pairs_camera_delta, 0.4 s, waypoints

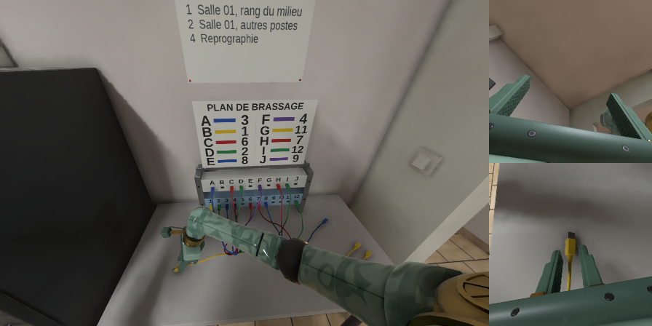R -223 352 577, -42 84 34, -36 -50 79, 24. L -390 182 22, 13 -87 -47, 78 39 -50, 110. Base. Head -25 32. Camera 1467, 0 -85 -53

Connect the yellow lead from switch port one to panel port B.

R: position x=-2 y=+1 z=-6 rotation rx=-0.5 ry=+13.6 rz=+8.4 | L: position x=+0 y=+0 z=+0
